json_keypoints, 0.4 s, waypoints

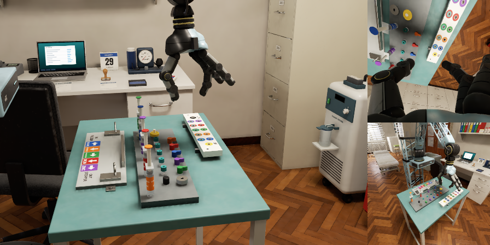R 695 -222 186, 5 -11 -99, 98 18 3, 68, tips 0 -48 176, 30 124 157, 0 43 178, -30 124 157. Camera 395 -1228 466, 25 91 -34, 96 -27 -1
{"arm": {"points": [689.6, -209.0, 304.8, 652.3, -230.1, 184.5, 738.6, -214.1, 186.9], "thumb": [0.0, -47.6, 175.6], "index": [30.3, 124.1, 157.4], "middle": [0.0, 43.5, 177.8], "ring": [-30.3, 124.1, 157.4]}}

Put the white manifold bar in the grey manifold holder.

{"arm": {"points": [753.1, -124.9, 202.4, 712.3, -138.7, 82.0, 800.0, -147.6, 85.7], "thumb": [0.0, -46.7, 175.7], "index": [30.3, 124.5, 157.2], "middle": [0.0, 43.9, 178.0], "ring": [-30.3, 124.5, 157.2]}}
